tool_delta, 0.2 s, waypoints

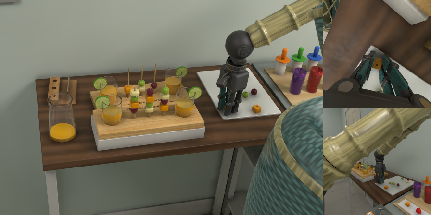R 285 927 1281, 0 100 0, -54 0 84, 21. Base. Camera 955, 4 59 80, 100 -7 0

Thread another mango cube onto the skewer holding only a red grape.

R504503481500500500494 B501500500
